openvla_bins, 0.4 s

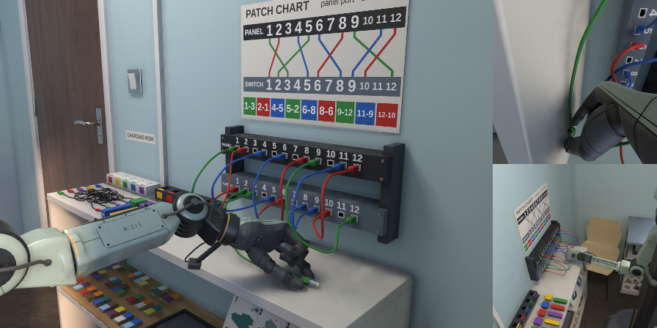R 111 228 855, 71 62 -33, 58 -24 78, 12, tips 18 34 149, 20 78 150, 8 53 89, -13 48 80. Base. Camera 411, 0 -98 -20

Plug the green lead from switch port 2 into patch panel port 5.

128 128 127 128 128 128 5 127 134 128 129 123 128 128 128 128 128 128 128 128 128 128
